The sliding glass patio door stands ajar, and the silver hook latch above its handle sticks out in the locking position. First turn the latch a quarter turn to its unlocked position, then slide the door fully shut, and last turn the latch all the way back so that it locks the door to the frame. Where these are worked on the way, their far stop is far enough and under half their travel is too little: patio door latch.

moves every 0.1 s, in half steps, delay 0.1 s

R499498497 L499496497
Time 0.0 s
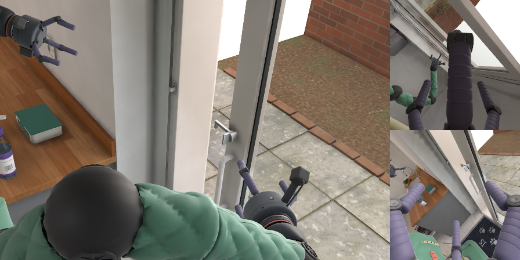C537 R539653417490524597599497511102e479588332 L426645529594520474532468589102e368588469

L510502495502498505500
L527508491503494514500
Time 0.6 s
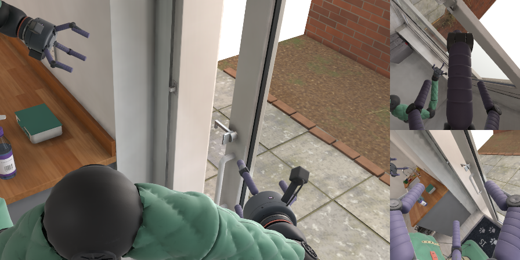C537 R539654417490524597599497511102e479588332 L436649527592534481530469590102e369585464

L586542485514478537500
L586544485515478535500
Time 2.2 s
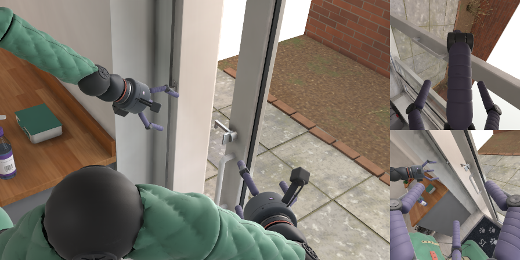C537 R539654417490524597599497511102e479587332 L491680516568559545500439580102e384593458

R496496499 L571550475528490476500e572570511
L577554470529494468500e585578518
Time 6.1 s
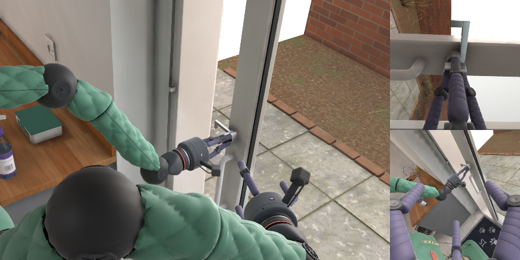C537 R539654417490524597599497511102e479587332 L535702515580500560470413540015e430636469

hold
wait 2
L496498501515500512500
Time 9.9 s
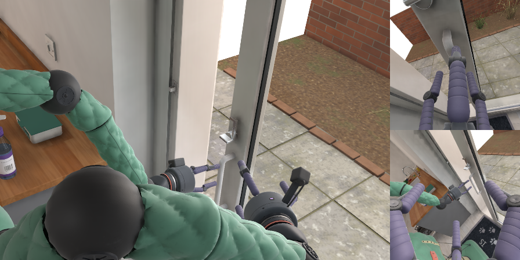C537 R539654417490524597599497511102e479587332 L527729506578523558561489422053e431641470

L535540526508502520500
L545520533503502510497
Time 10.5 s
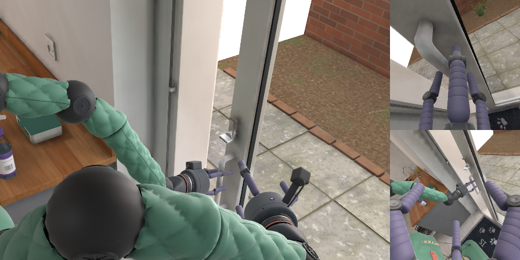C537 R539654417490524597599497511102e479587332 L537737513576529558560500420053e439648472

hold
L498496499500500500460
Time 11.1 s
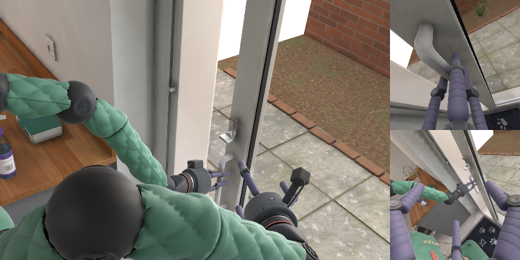C537 R539654417490524597599497511102e479587332 L538737513576529557560500420027e439648472

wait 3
L490496511
L482496519
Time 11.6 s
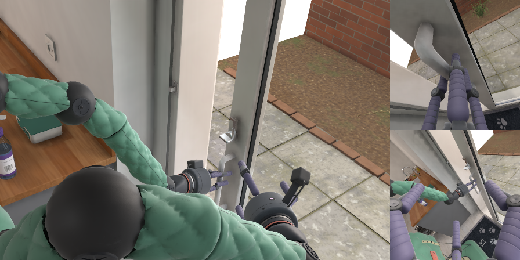C537 R539654417490524597599497511102e479587332 L538737513576529557560500420027e439649471

L475496529
L467496537
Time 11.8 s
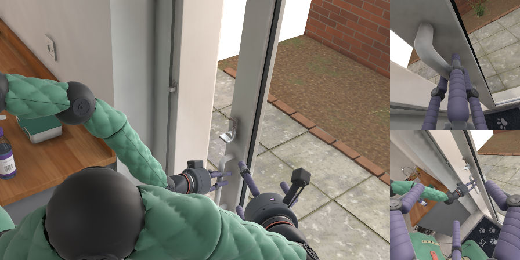C537 R539654416490524597599497511102e479587332 L538737513577529557560500420027e438649472

R492496505 L459496549
R488494509 L448496562
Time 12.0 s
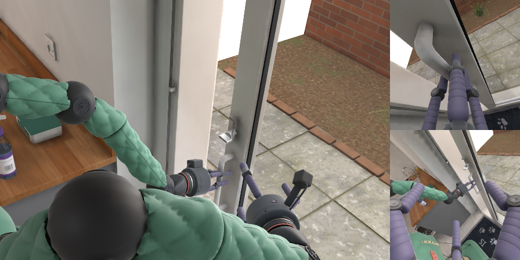C537 R540654416490523597599497511102e478587332 L537737514577529557559500419027e437648473

L438496576
L431496585
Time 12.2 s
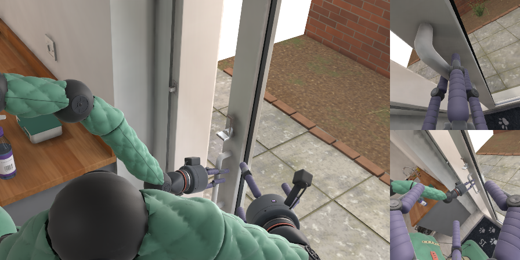C537 R540654416490524597599497511102e478587332 L535737517577529556559500419027e435648474

L423496593
L420496597
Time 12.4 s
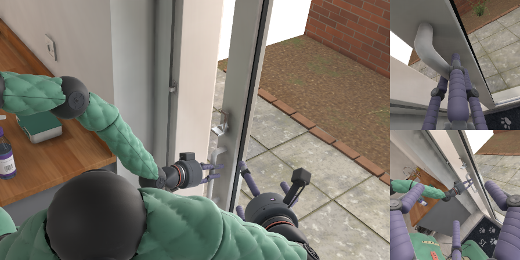C537 R539654417489524597599497512102e478587332 L530737522578529556559500419027e432648477

R496496499 L420496598
L420496598
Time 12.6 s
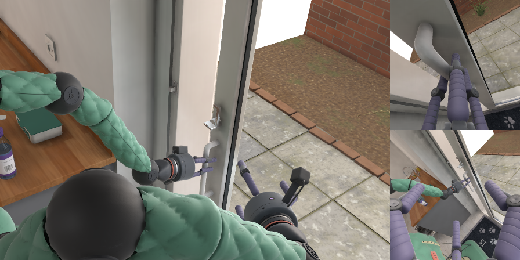C537 R539654417489524597599497512102e478587332 L525737530578529556558500419027e428648481

L420496597
R497498501 L421496595
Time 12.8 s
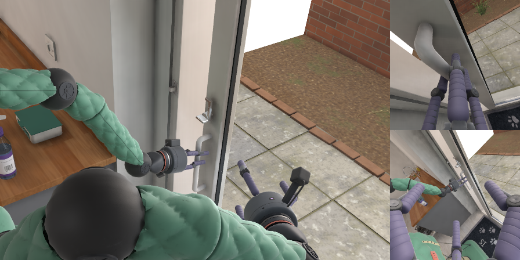C537 R539653417489524597599497512102e478587332 L519737538578529556558500419027e424647485

L425496590
L429496583
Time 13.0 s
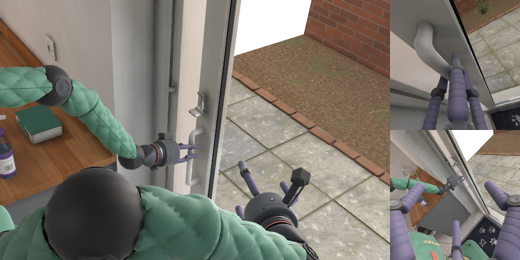C537 R539654416490524597599497511102e478587332 L513737545578529556558500419027e420648488

L437496573
L445496563
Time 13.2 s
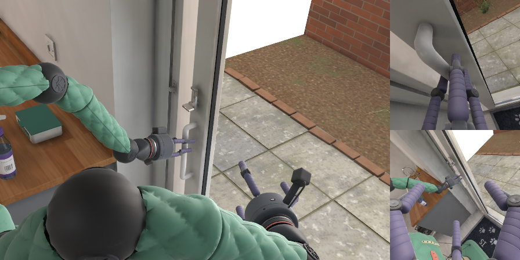C537 R539654417490524597599497511102e479587332 L508737552578529556558500419027e417648491

L456496550
L464496540
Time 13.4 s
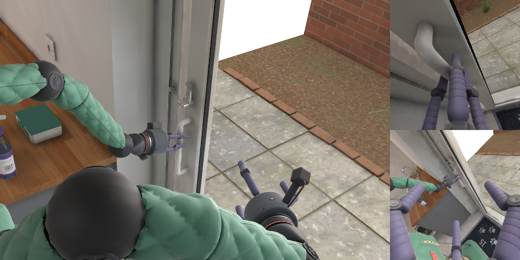C537 R539654417490524597599497512102e479587332 L504737557577529556559500419027e415648493

R496496499 L472496530
L477496523
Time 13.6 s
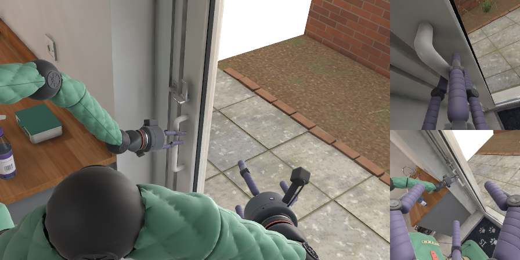C537 R539654417490524597599497512102e479588332 L502737561577529556559500419027e413648494

L481496518
L481496517
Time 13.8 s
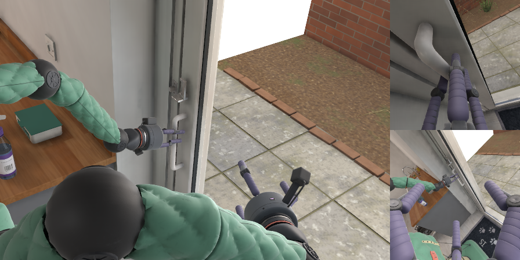C537 R539654417490524597599497511102e479587332 L500737562577529556559500419027e413648495

L481496517
L481496518
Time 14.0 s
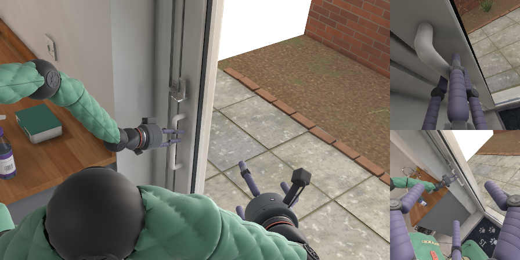C537 R539654416490524597599497511102e479587332 L500737562577529556559500419027e413649495

L477496523
L475496527
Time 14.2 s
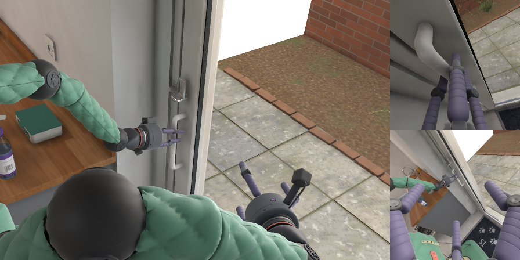C537 R539654416490524597599497511102e479587332 L500737563577529556559500419027e412649495

R493496502
hold
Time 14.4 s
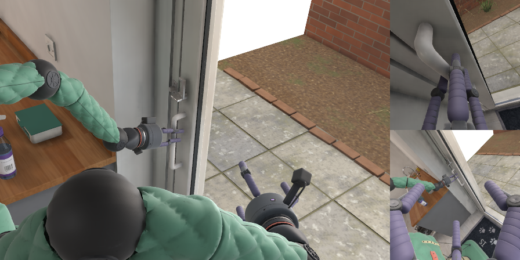C537 R539654416490524597599497511102e478587332 L500737563577529556559500419027e412649495

hold
hold
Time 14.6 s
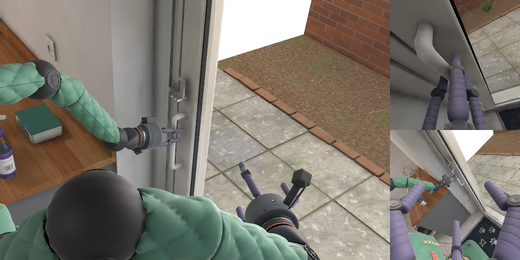C537 R539654416490523597599497511102e478587332 L500737563577529556559500419027e412649495

L488496510501496498529
R494496504 L496496501
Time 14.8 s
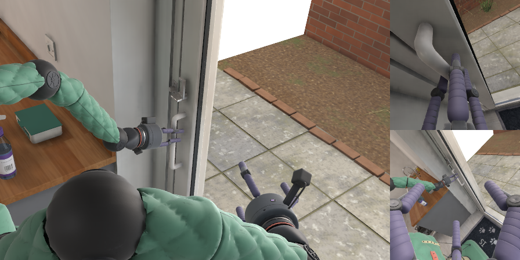C537 R539654416490524597599497511102e478587332 L500737563577529556559500419027e412649495

L496496499
L492496497500496500500
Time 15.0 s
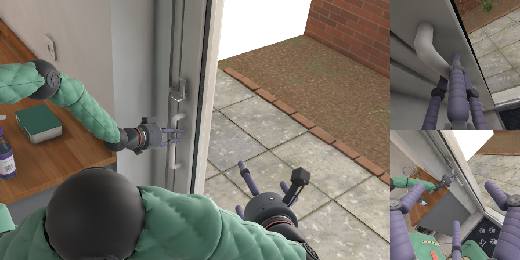C537 R539654417489524597599497512102e478587332 L500737563577529557559500419027e412649495

R497496497 L479496488
R499498496 L468494476
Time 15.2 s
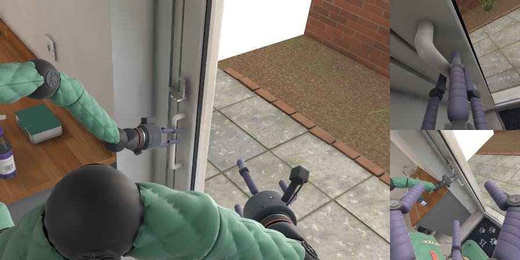C537 R539654417489524597599497512102e478587332 L499737563576530557560500420041e412648495

L455492460
R499498496 L452484457501500498500
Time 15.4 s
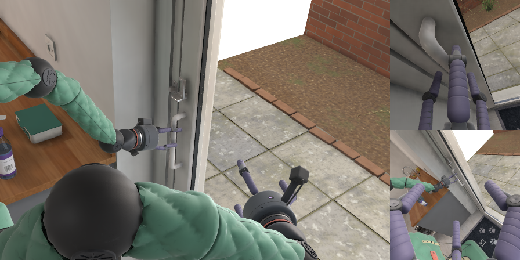C537 R539653417490524597599497511102e478587332 L496737561576530558560500420056e411647494

L457468467496498488500
L466452481490496475500
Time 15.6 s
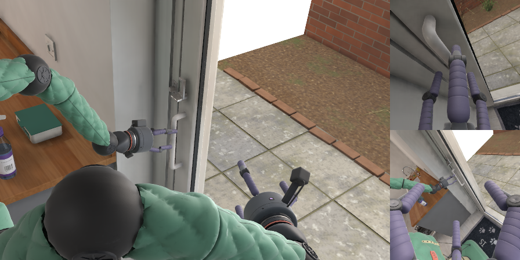C537 R539654417490524597599497511102e479588332 L492735557576529558561499420056e408645493

L478436496487496465500
L486426503486496463497
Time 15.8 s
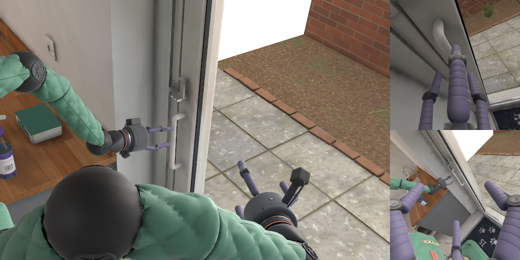C537 R539654417490524597599497511102e479588332 L489731555578525558561491422056e406642492

L491418507484496462500
L493414508484494462500
